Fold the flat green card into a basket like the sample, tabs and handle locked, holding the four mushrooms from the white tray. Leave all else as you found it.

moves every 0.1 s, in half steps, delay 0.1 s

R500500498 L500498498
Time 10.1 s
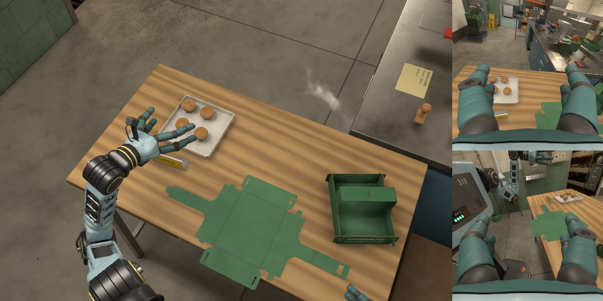C558 R550728289418516555557514581112t519434631i519566631m481566631r481434631e559765210 L457705401558524578582482445112t519566631i519434631m481434631r481566631e403762343

R500494498 L500494498
R500480498e500482502 L500480498e500480502
R498460498e500464502 L497460496e500462502
R497444496e502448502 L497444496e498446502
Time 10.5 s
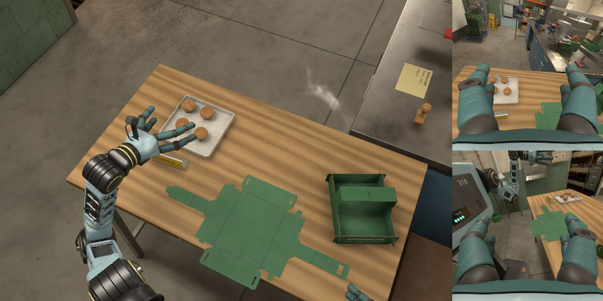C558 R550726290418516555557514581112t519434631i519566631m481566631r481434631e559765210 L457703402558525578582482445112t519566631i519434631m481434631r481566631e403761344

R497438496e502444502 L497438496e499440504
R499442496e502444502 L500440498e499442504
R500452498e498448498 L500452498e501452496
Re495464497 L500470498e503470490
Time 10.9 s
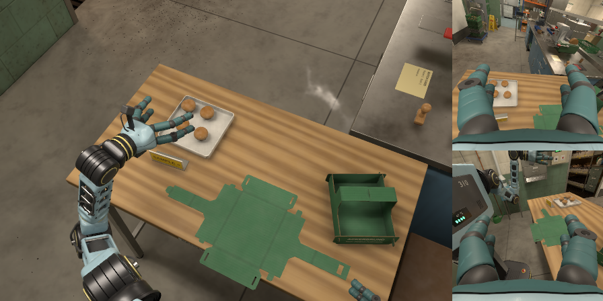C558 R550717289418516555557514581112t519434631i519566631m481566631r481434631e559756211 L457693401558524578582482445112t519566631i519434631m481434631r481566631e402752344

hold
hold
hold
hold
B501501503
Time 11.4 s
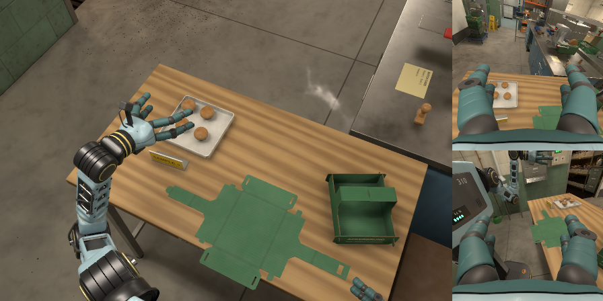C558 R550714289418516555557514581112t519434631i519566631m481566631r481434631e559751210 L457691401558524578582482445112t519566631i519434631m481434631r481566631e403748343

B502504515
B505509531
B508514547
R495498505 B510518558
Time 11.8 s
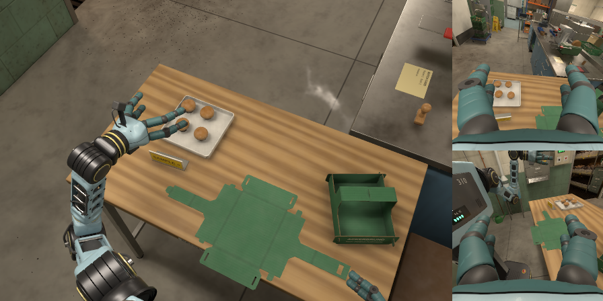C558 R548714295415515551553513584112t519434631i519566631m481566631r481434631e560751217 L450690402554524581584482449112t519566631i519434631m481434631r481566631e398748342

B510520565
B510520566
B509518562
B508515553
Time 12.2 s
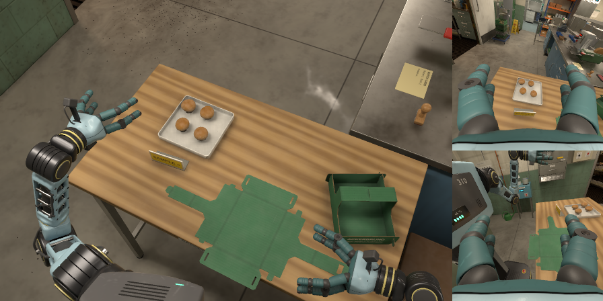C558 R535714321407516534536514592112t519434631i519566631m481566631r481434631e561751245 L418691408538525589592482466112t519566631i519434631m481434631r481566631e379748338

B506512540
B504507524
hold
hold
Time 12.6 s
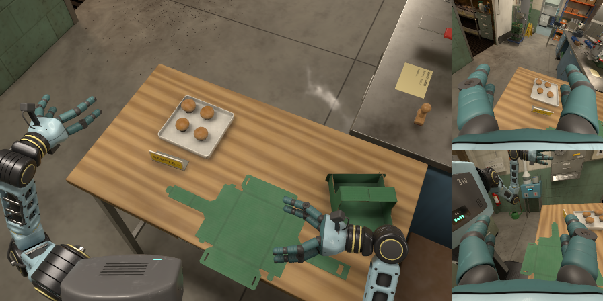C558 R523714335404516522524514596112t519434631i519566631m481566631r481434631e560751263 L396691407527524593596482477112t519566631i519434631m481434631r481566631e367748333

hold
hold
hold
hold
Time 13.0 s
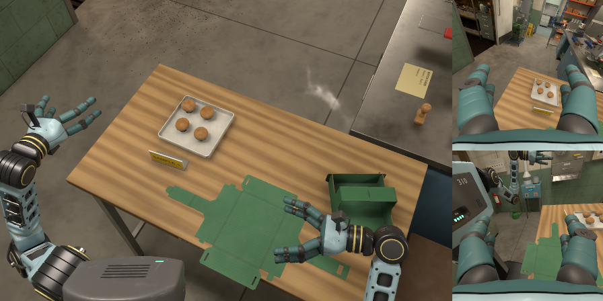C558 R524714334404516522524514596112t519434631i519566631m481566631r481434631e560751263 L397690406527524593596482477112t519566631i519434631m481434631r481566631e367748333

L504500497500502502500
L516502498501508510500
L536510501501520522500e499496506
L559518505503534536500e502494512
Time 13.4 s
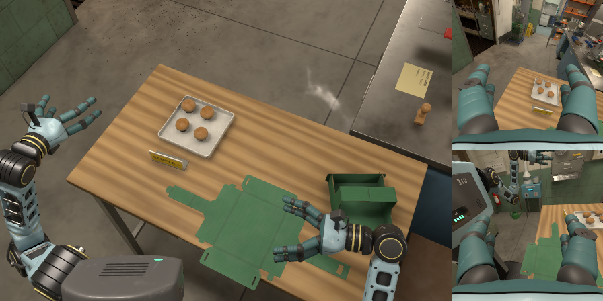C558 R524714335404516522524514596112t519434631i519566631m481566631r481434631e560751263 L398691407528525593596483476112t519566631i519434631m481434631r481566631e367748333

L582528506505548550500e502492516
L604538503511562561500e503488520
L622550494517576572500e501488522
L637560484523590577500e501486524
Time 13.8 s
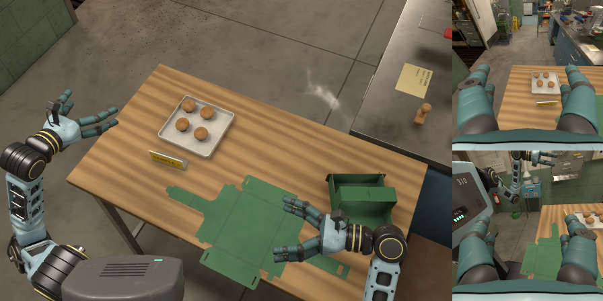C558 R524714335404516522525514596112t519434631i519566631m481566631r481434631e560751263 L410695408542531585588508454112t519566631i519434631m481434631r481566631e367747335

L645570471530604581500e502484526
L648580458538614577500e502482526
L643588443543622573500e502480526
L635592430548626564500
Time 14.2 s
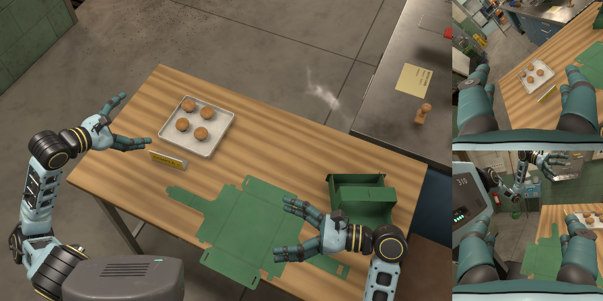C558 R524714335404516522525514596112t519434631i519566631m481566631r481434631e560751263 L434707404566545561538550422112t519566631i519434631m481434631r481566631e367744339

L621596418550630551500
L606596410550628537500e501482522
L589594406548626525500e499482520
L571588407546618513500e499480518
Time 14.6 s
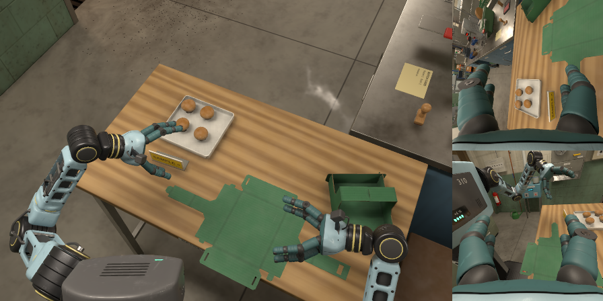C558 R524714335404516522525514596112t519434631i519566631m481566631r481434631e560751263 L456723391579558521464571440112t519566631i519434631m481434631r481566631e367741343

L554582411541608502500e498482516
L540572417534596495500e498484514
L528564427529582490500e500486512
L519552439522568487500e499488510
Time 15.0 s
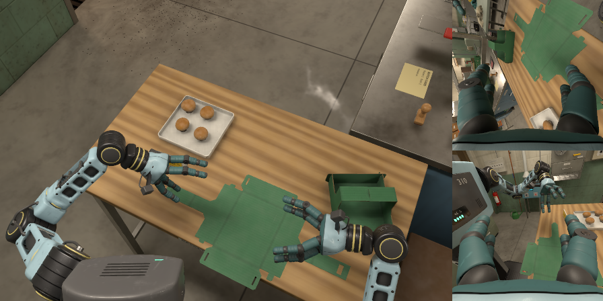C558 R524714335404516522525514596112t519434631i519566631m481566631r481434631e560751263 L467737375578561485438578492112t519566631i519434631m481434631r481566631e367738346

L513542450518554487500e499490508
L506532461512540488500e499492508
L504520473509526493500e501496506
Le503498504
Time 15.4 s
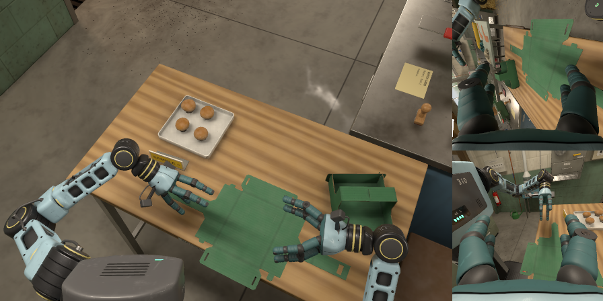C558 R524714335404516522525514596112t519434631i519566631m481566631r481434631e560751263 L469745366574558465446581522112t519566631i519434631m481434631r481566631e366736347

hold
hold
hold
hold
hold
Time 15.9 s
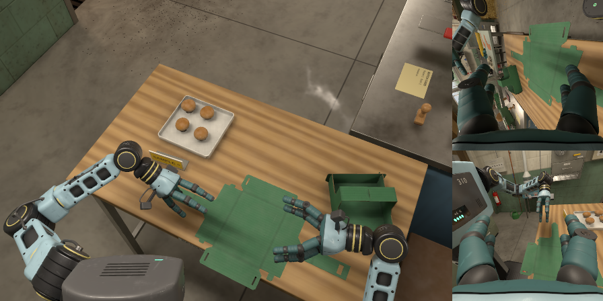C558 R524714335404516522524514596112t519434631i519566631m481566631r481434631e560751263 L470746364572558462449582527112t519566631i519434631m481434631r481566631e366736348

hold
L499498496
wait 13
R500504498508500497500
R498512500519500489500e509496491
R497522505535500479500e519488479
R497534507552500468500e528480468
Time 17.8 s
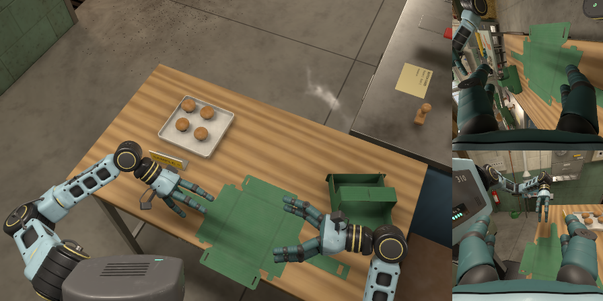C558 R524715335404517523525509596112t519434631i519566631m481566631r481434631e560751263 L470746364572558462449582527112t519566631i519434631m481434631r481566631e366736348

R497546508567496460500e532474457
R499558506580492450500e535468450
R501568504588484441500e539462446
R502574500593478434500e538456442
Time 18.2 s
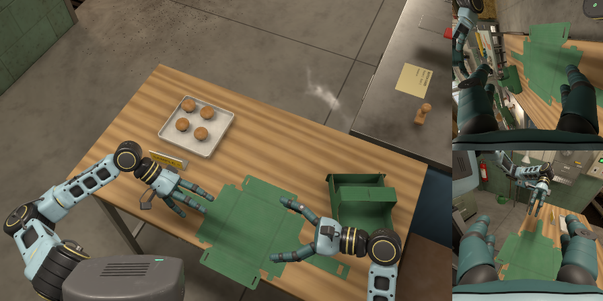C558 R523722337409528529521471593112t519434631i519566631m481566631r481434631e565747256 L470746364572558462449582527112t519566631i519434631m481434631r481566631e366736348

R505576495593470430500e536452444
R507576491589466430500e533448447
R508572487580462436500e527450452
R510562484568464442500e522454458
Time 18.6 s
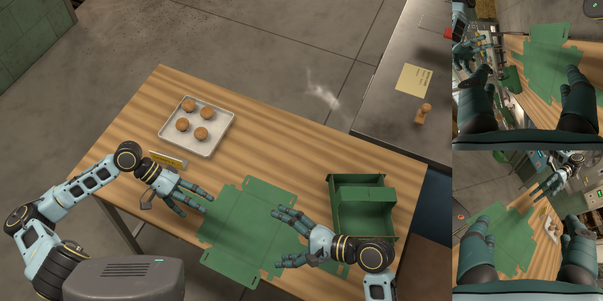C558 R524735337418545536488425565112t519434631i519566631m481566631r481434631e570740246 L470746364572558462449582527112t519566631i519434631m481434631r481566631e366736348

R508550485554468452500e518462469
R506536487537474464500e513472478
R505522491523484478500e506482489
hold
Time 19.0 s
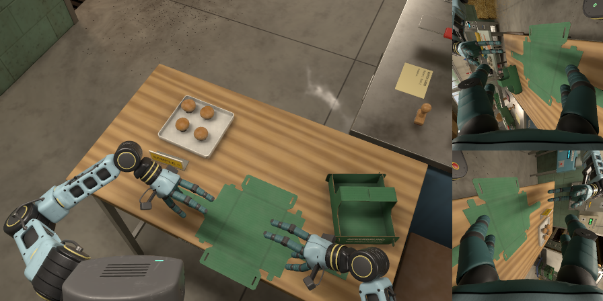C558 R526745335426556538454417532112t519434631i519566631m481566631r481434631e574733240 L470746364572558462449582527112t519566631i519434631m481434631r481566631e366736348

hold
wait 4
R497498496
R497498494
hold
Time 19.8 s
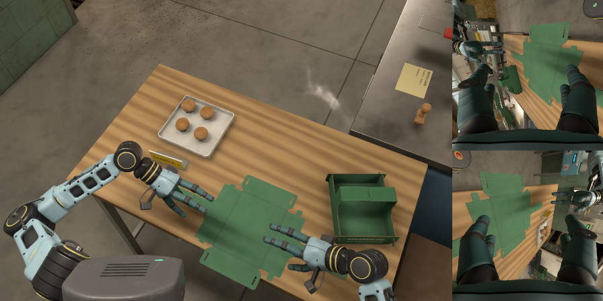C558 R526746335427557538450418527112t519434631i519566631m481566631r481434631e574732239 L470746364572558462449582527112t519566631i519434631m481434631r481566631e366736348

hold
hold
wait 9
R500512498t500503500i500497500m500497500r500503500 L499512496t500497500i500504500m500504500r500496500
R499526496t500512500i500488500m500488500r500512500 L499526494t500488500i500512500m500512500r500488500
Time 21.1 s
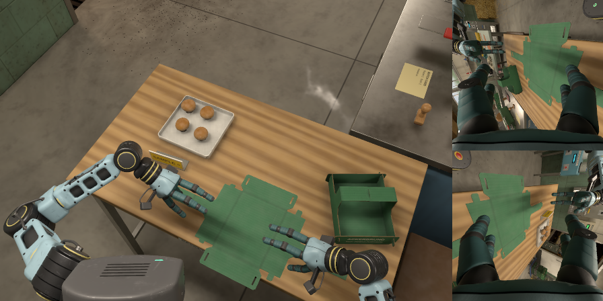C558 R526746334427557538450418527112t519434631i519566631m481566631r481434631e574732239 L470746364572558462449582527112t519566631i519434631m481434631r481566631e366736348

R501542496 L499542494t500488500i500512500m500512500r500488500
R501554494500498498500t500511500i500489500m500489500r500511500 L501554494t500489500i500511500m500511500r500489500
R503560493t500506500i500494500m500494500r500506500 L501560494t500496500i500503500m500503500r500497500
R503564493t500507500i500489501m500489501r500511501 L501562494t500492500i500512501m500512501r500488501
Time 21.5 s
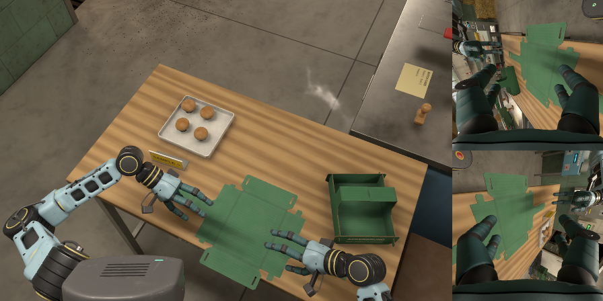C558 R526752334427557538450418527092t519446631i519555632m481555632r481445632e573733237 L470752363572558462449582527092t519554631i519446631m481446631r481554631e366738346

R503564493t500503500i500497500m500497500r500503500 L501564494500500500500t500496500i500504500m500504500r500496500
R501564494t500502499i500497499m500497499r500503499 L501564494
R503562493t500510500i500486500m500486500r500514500 L501562494t500494500i500507500m500507500r500493500
R501560494t500501500i500500499m500500499r500500499 L501562494500500500500t500484500i500523499m500523499r500477499
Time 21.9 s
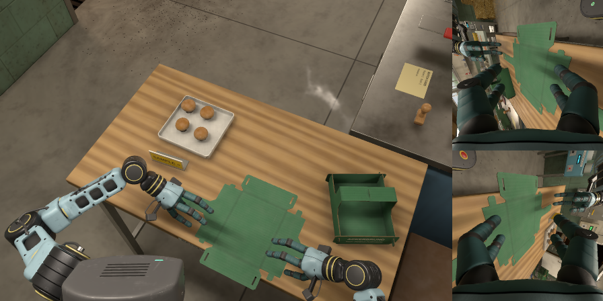C558 R527763333427557538449418526081t519451631i519548632m481548632r481452632e571736236 L470763363573557462449582527080t519548631i519452632m481452632r481548632e366741343

R501554496t500499500 L501554494t500496500i500506500m500506500r500494500
R499546496 L501546496t500505499i500494499m500494499r500506499
R499536496 L499534496
R499526496 L498526498
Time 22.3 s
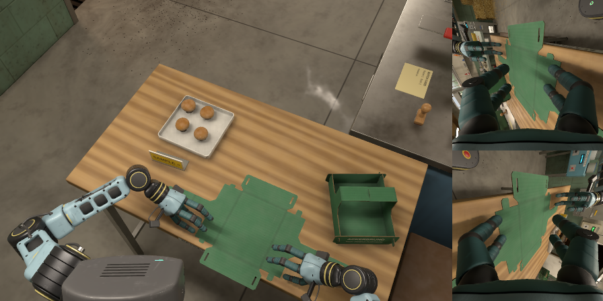C558 R527773333427558538449418527078t519453631i519547631m481547631r481453631e569739235 L471773362573557462450582526064t519542631i519461632m481461632r481539632e367744340

hold
R500506498 L500506498
Rt500498500 Lt500502501
Rt500497500r500497500 Lr500503500
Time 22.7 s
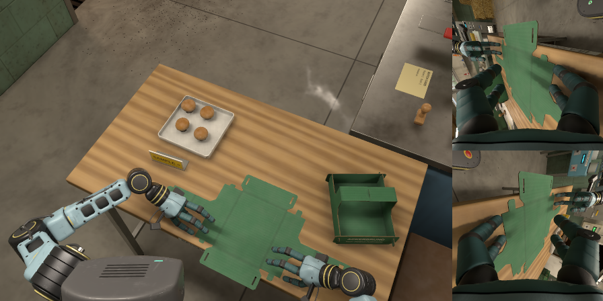C558 R528776332428558538449418527077t519454631i519548631m481548631r481454631e568740235 L470776362573557462449582527078t519546631i519452631m481452631r481546631e367745340

Rt500496500r500496500 Lt500503501r500504500
Lt500504500
R496502501t500495500r500495500 L502502498t500505500r500505500
R494498501 L505498495
R488496504t500494500r500494500 L511496492t500506499r500506499
R483498507 L517498489
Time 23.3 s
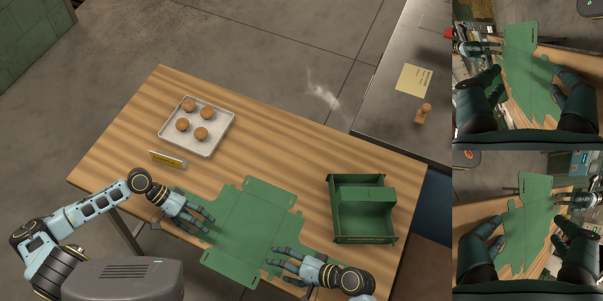C558 R527775332428558537448419527079t519453631i519548631m481548631r481453631e568740236 L471775362572558462449582527078t519547632i519452631m481452631r481547631e368745340

R479500509 L517500489t500505499r500505499
R481502507t500496499 L515500490
R485502506 L511498492r500503500
L507494495
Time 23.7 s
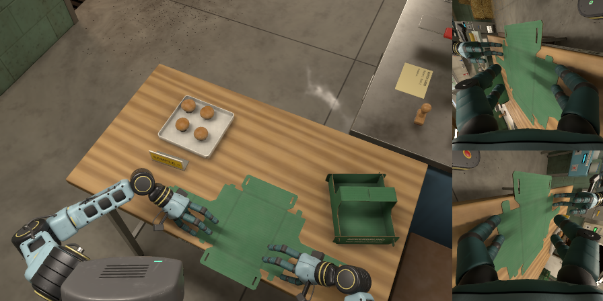C558 R525775334428559537448419527081t519451631i519548631m481548631r481451631e568741237 L473775361572558462449582527082t519550631i519452631m481452631r481550630e369745340

Rt500498500 L505490495t500501500
Rt500499500r500499500 L505484495t500499500r500499501
L505480495t500495501i500505500m500505500r500493501
Rt500500501r500500501 L505476495t500490501i500510500m500510500r500486501
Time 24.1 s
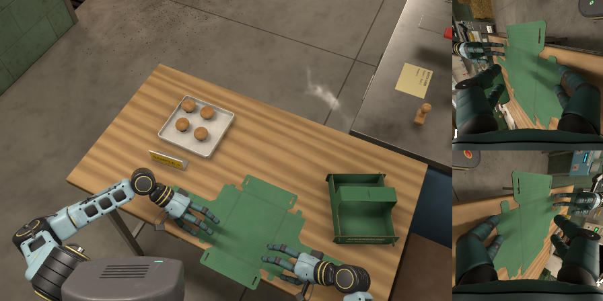C558 R525775334429559537448419527082t519450631i519548631m481548631r481450631e568741237 L474773360572558462449581527086t518554630i519452631m481452631r481554630e369745341

L507476495
Rt500501500 L511478494
Rr500501500 L515480492t500490501r500486501
Rt500503501i500496501m500496501r500504501 L517480489t500490501i500503500m500503500r500486501
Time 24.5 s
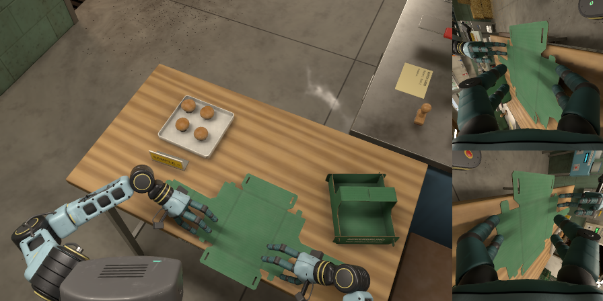C558 R525775334429560537447420528082t519450631i519548631m481548631r481450631e568741237 L474770360572559462448581527073t518550630i519461631m481461631r481551630e369744342

R494504501t500506501i500489501m500489501r500510501 L519480489t500492501i500499501m500499501r500489501
R494502501 L518480487t500496501i500497501m500497501r500493501
R492496501t500507501i500491500m500491500r500510501 L518484487t500499500i500495500m500495500r500496500
R490486501t500504500i500498499m500498499r500507500 L518486487i500495500m500495500r500498501
